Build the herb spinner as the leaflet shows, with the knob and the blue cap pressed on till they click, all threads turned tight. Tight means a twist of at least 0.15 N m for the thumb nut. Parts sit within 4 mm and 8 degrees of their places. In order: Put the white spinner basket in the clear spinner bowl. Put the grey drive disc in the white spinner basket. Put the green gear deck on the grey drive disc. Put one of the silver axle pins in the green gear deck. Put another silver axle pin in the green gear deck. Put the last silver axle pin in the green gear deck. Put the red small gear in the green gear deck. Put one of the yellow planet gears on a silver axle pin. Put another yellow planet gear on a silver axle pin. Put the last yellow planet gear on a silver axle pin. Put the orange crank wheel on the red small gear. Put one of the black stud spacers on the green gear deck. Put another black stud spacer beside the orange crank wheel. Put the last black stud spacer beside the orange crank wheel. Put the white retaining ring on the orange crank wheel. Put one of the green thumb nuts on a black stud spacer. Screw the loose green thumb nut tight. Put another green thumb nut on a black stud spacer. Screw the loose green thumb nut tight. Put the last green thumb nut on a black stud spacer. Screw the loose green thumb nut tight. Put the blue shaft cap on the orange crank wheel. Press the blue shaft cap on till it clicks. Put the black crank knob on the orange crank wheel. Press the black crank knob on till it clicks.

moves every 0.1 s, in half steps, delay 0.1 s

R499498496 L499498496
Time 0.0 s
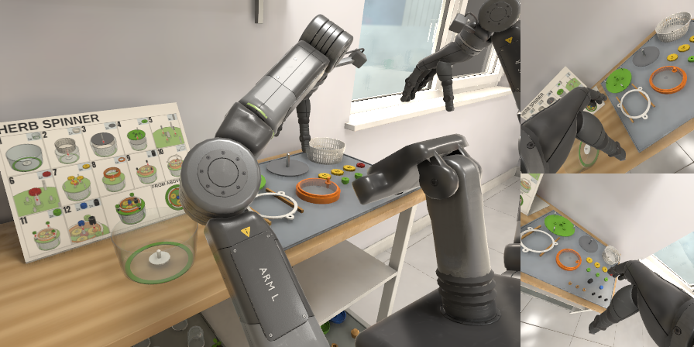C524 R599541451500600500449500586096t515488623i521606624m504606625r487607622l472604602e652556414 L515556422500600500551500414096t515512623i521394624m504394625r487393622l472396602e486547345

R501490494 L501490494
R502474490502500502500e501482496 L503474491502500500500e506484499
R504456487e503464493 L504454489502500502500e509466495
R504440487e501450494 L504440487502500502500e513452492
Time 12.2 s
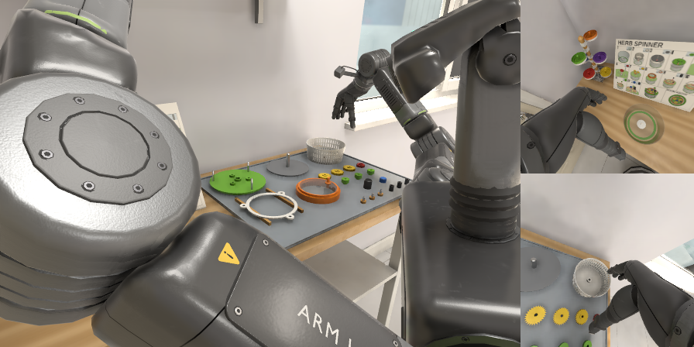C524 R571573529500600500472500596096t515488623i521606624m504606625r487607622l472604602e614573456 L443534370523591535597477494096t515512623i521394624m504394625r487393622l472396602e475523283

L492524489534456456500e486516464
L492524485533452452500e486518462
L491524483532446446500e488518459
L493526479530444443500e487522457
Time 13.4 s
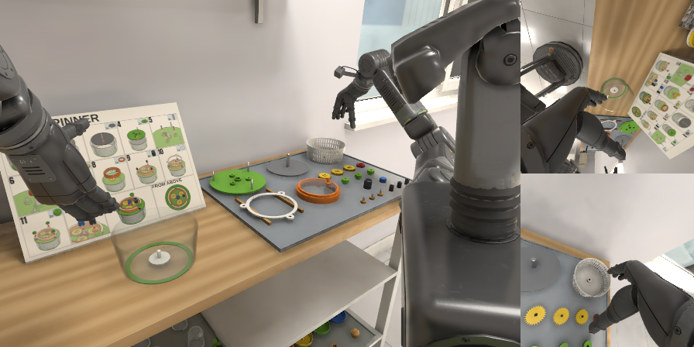C524 R571573529500600500472500596096t515488623i521606624m504606625r487607622l472604602e614573456 L437551360500522598475405521096t515512623i521394624m504394625r487393622l472396602e470538254

L499536456508438408500
L503540455506440406500
L505536455503444404500
L509534456501446403500
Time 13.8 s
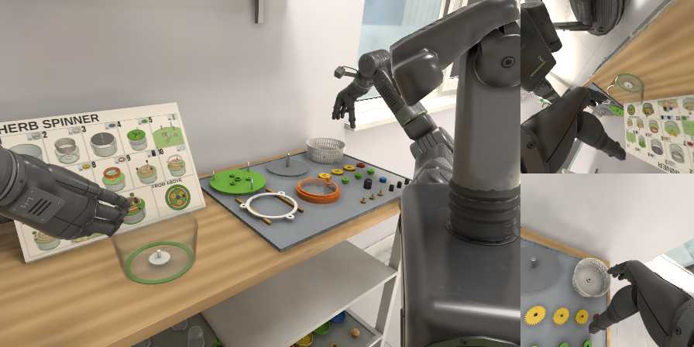C524 R571573529500600500472500596096t515488623i521606624m504606625r487607622l472604602e614573456 L435559352473527592420441494096t515512623i521394624m504394625r487393622l472396602e471544243

L510532458499450405500
L512528462500454407500
L513526464500460409500
L513522466500464411500
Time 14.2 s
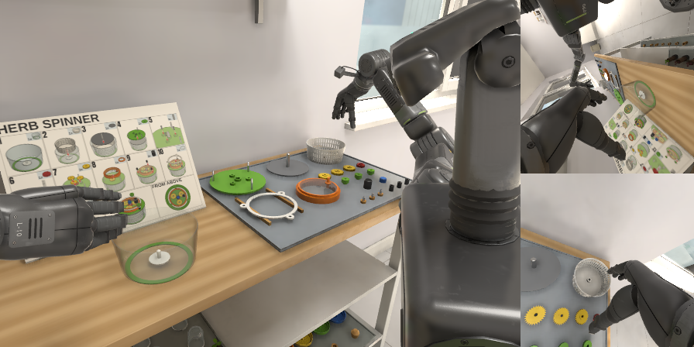C524 R571573529500600500472500596096t515488623i521606624m504606625r487607622l472604602e614573456 L437566343468548581407501462096t515512623i521394624m504394625r487393622l472396602e474550235

L511518466501466415500
L511514468500470421500
L511512470500472425500
L510508474501476431500
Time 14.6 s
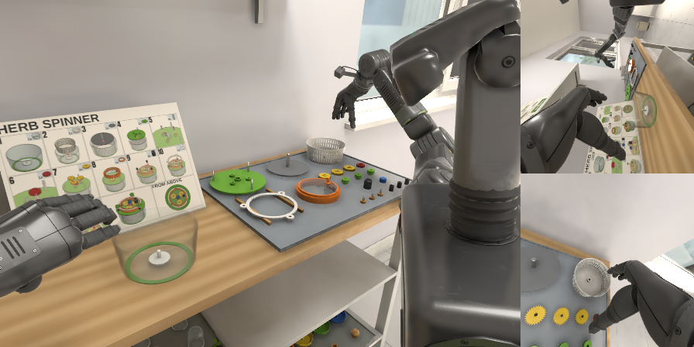C524 R571573529500600500472500596096t515488623i521606624m504606625r487607622l472604602e614573456 L440570337483564575434549443096t515512623i521394624m504394625r487393622l472396602e477555228

L508506476502480437500
L505506479501484443500
L503504483502486451500
L504502485502490459500
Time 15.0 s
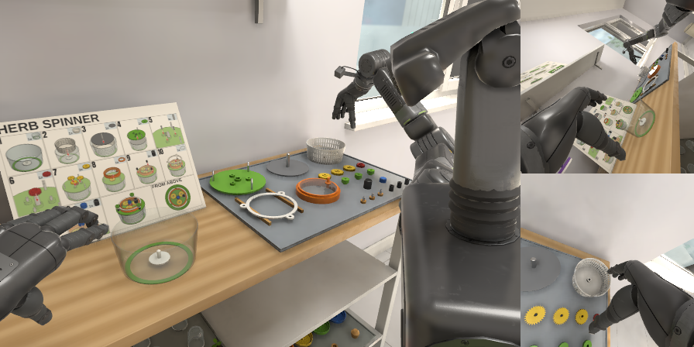C524 R571573529500600500472500596096t515488623i521606624m504606625r487607622l472604602e614573456 L442572333501567574469571437096t515512623i521394624m504394625r487393622l472396602e480557224

L502502488501492467500
L502500490502494475500
L501500492502496486500
L501498494501498494500
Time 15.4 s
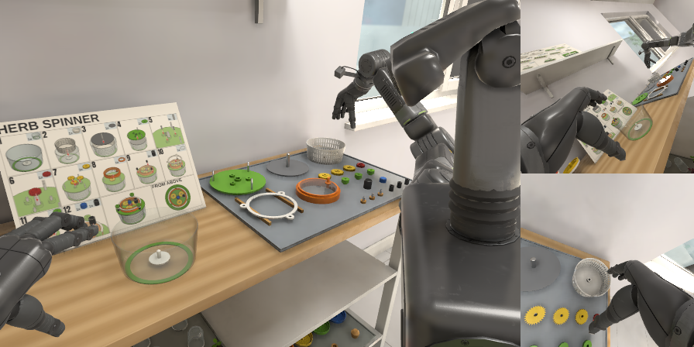C524 R571573529500600500472500596096t515488623i521606624m504606625r487607622l472604602e614573456 L443572331511565576488576436096t515512623i521394624m504394625r487393622l472396602e481559222

hold
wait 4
L499498496
hold
hold
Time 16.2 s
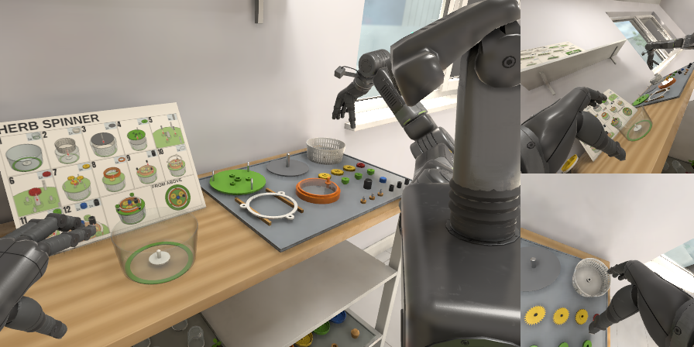C524 R571573529500600500472500596096t515488623i521606624m504606625r487607622l472604602e614573456 L443572330512564576490577436096t515512623i521394624m504394625r487393622l472396602e482559222

hold
Rm500499500
Ri498500500m500485500r500492501l500499501
Ri496500500m500453485r500462496l502480507
Ri495500500m501446465r502438471l505448498
Rm502461454r502449450l507439471
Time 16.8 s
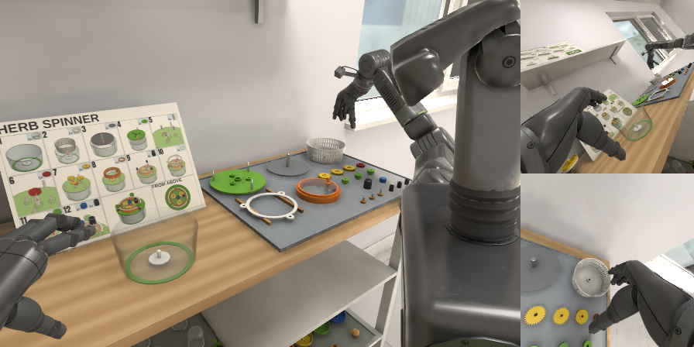C524 R571573529500600500472500596080t515488623i517606624m504560609r487564614l474577609e614573456 L443572330512564576490577436096t515512623i521394624m504394625r487393622l472396602e482559222

Ri498500500m502484466r503476452l505461452
Rl502488465
Rl500501484
Rr500500498l500501496
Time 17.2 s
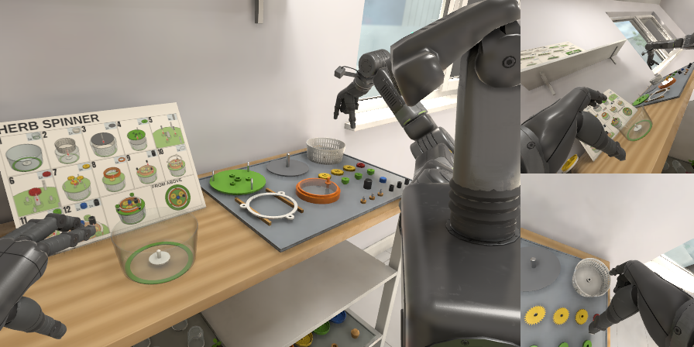C524 R571573529500600500472500596072t515488623i515605624m506544575r490540567l479538563e614573456 L443572330512564576490577436096t515512623i521394624m504394625r487393622l472396602e482559222

R499504504t500505501i500495501m500500499l500501497
R492520515t500511502i500489502
R487540530t500512501i500488501
R481558546t500511499i500487494
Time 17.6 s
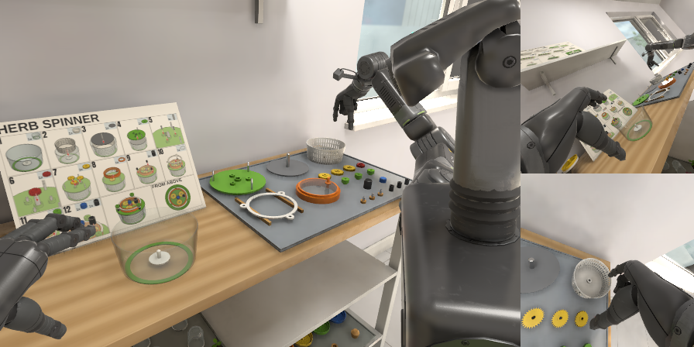C524 R570576531500600500472500596059t515496625i515597625m506544574r490540566l478539560e614573456 L443572330512564576490577436096t515512623i521394624m504394625r487393622l472396602e482559222

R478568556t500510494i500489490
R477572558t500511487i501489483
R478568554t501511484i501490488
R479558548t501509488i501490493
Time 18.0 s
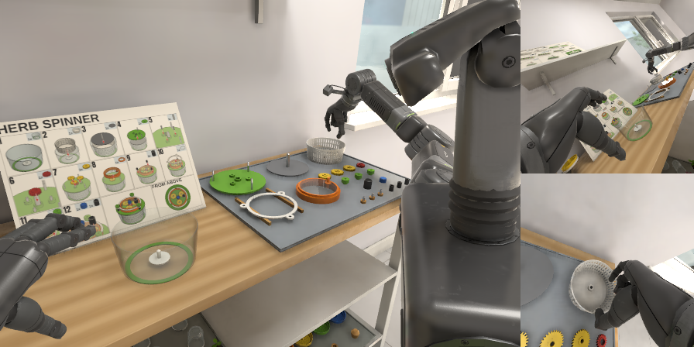C524 R565592544500600499472501596033t516513613i516578609m506544574r490540566l478539560e610572458 L443572330512564576490576436096t515512623i521394624m504394625r487393622l472396602e482559222

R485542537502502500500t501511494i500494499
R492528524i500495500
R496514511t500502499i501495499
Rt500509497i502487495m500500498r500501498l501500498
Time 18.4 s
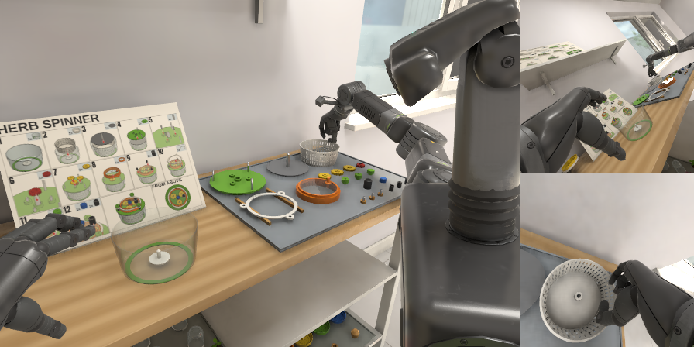C524 R563599550500600500473500596019t517523607i517570608m506544574r490540566l478539560e605571459 L442572330512564576490576436096t515512623i521394624m504394625r487393622l472396602e482559221

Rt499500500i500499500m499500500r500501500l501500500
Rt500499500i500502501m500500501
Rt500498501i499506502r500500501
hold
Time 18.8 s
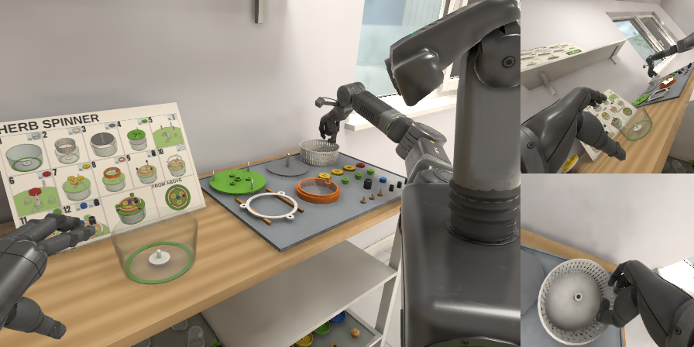C524 R563600550500600500473500596017t517524606i517568607m506544574r490541566l479539560e606571459 L442572330512564576490577436096t515512623i521394624m504394625r487393622l472396602e482559221

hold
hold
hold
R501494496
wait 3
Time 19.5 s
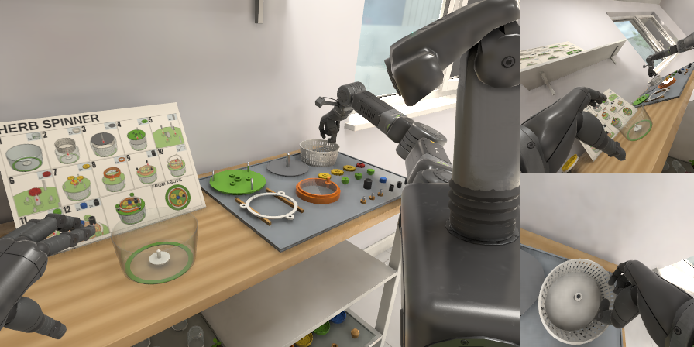C524 R563599549500600500473500596017t517525606i517569607m506544574r490540566l479539560e606571459 L442572330512564576490577436096t515512623i521394624m504394625r487393622l472396602e482559222

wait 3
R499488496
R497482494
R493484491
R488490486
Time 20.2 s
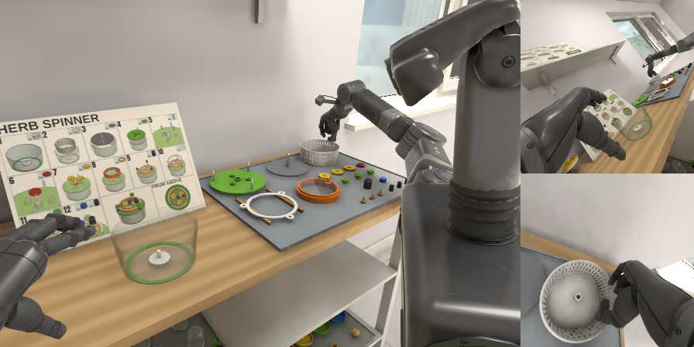C524 R563598549500600500473500596017t517525606i517569607m506544574r490540566l479539560e605571459 L442572330512564576490577436096t515512623i521394624m504394625r487393622l472396602e482559222

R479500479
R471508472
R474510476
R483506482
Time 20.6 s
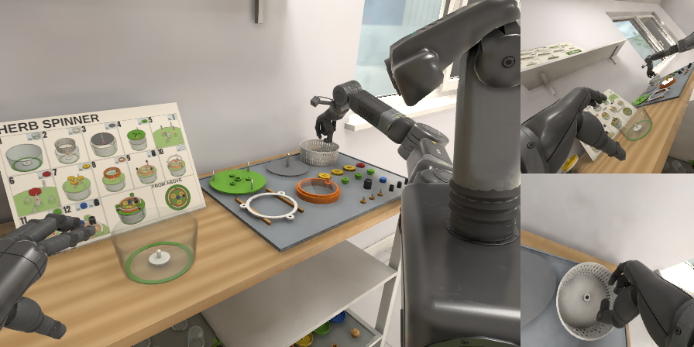C524 R558598545500600500473500596017t517525606i517569607m506544574r490540566l479539560e607571459 L442572330512564576490577436096t515512623i521394624m504394625r487393622l472396602e482559222

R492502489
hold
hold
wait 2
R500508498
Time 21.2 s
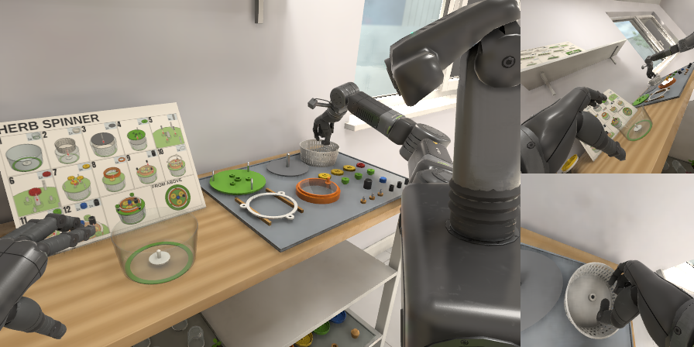C524 R556599544500600500473500596017t517525606i517569607m506544574r490540566l479539560e608571459 L442572330512564576490577436096t515512623i521394624m504394625r487393622l472396602e482559222

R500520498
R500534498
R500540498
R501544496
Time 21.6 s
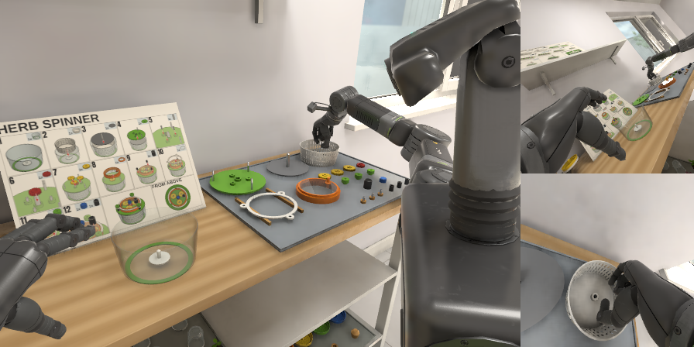C524 R556605544500600500473500596017t517525606i517569607m506544574r490540566l479539560e609572458 L442572330512564576490576436096t515512623i521394624m504394625r487393622l472396602e482559222

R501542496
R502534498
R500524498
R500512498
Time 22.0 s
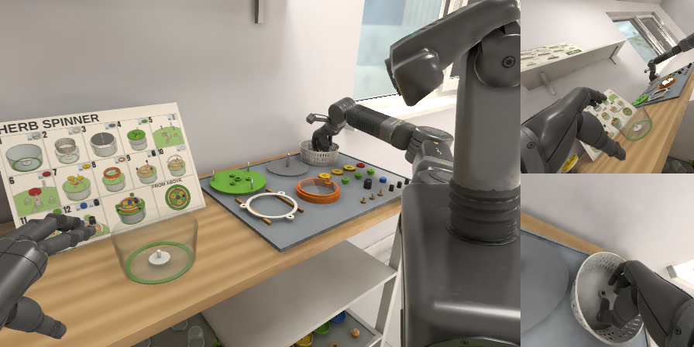C524 R556613543500600500473500596017t517525606i517569607m506544574r490540566l479539560e610572457 L443572330512564576490576436096t515512623i521394624m504394625r487393622l472396602e482559222

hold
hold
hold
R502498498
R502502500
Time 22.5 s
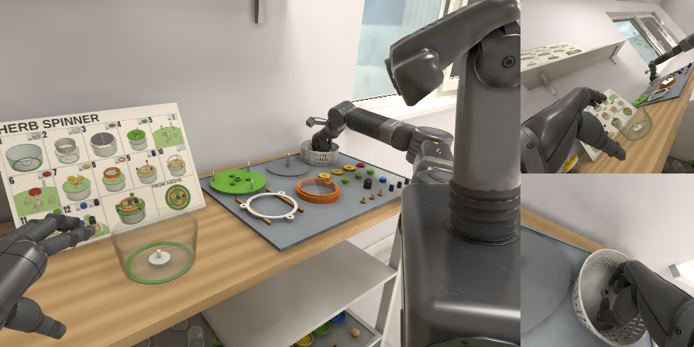C524 R556614543500600500473500596017t517525606i517569607m506544574r490540566l479539560e611572457 L442572330512564576490577436096t515512623i521394624m504394625r487393622l472396602e482559222

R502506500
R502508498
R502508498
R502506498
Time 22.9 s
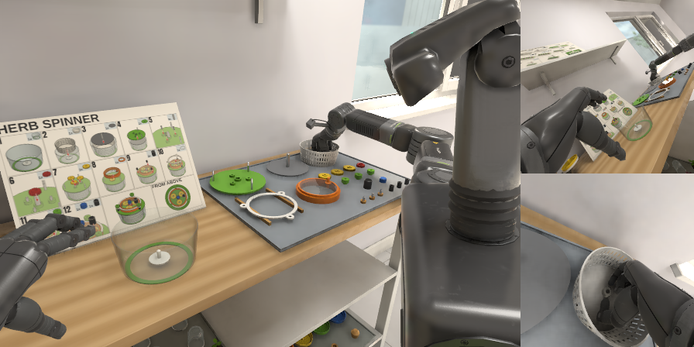C524 R556616544500600500473500596017t517525606i517569607m506544574r490540566l479539560e611572457 L442572330512564576490577436096t515512623i521394624m504394625r487393622l472396602e482559222

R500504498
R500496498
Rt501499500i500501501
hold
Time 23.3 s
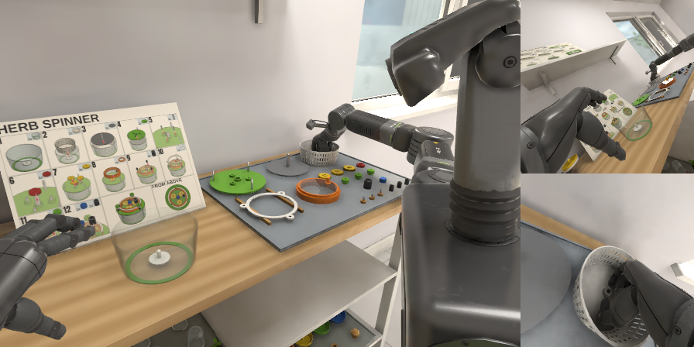C524 R556617544500600500473500596017t517525606i517569607m506544574r490540566l479539560e611572457 L443572330512564576490577436096t515512623i521394624m504394625r487393622l472396602e482559222

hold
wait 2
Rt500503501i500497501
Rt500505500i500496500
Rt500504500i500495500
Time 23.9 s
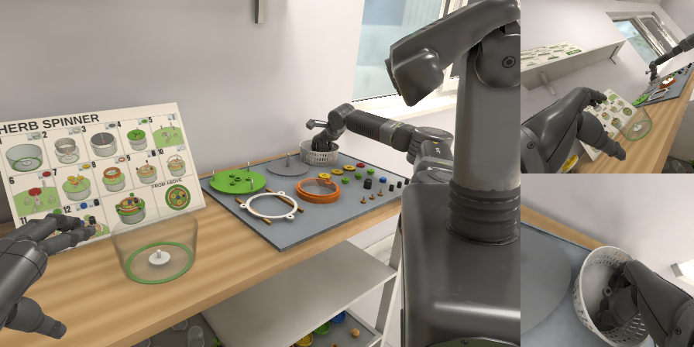C524 R556616544500600500473500596015t517525606i517568608m506544574r490540566l479539560e611572457 L443572330512564576490577436096t515512623i521394624m504394625r487393622l472396602e482559222

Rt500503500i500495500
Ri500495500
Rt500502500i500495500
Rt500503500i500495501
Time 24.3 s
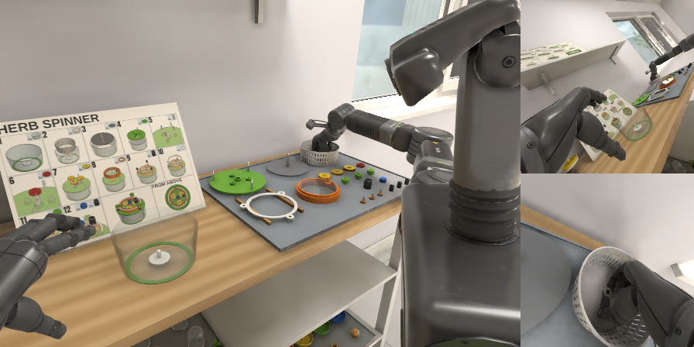C524 R556617544500600500473500596008t517529607i518562607m506544574r490540566l479539560e611572457 L443572330512564576490577436096t515512623i521394624m504394625r487393622l472396602e482559222

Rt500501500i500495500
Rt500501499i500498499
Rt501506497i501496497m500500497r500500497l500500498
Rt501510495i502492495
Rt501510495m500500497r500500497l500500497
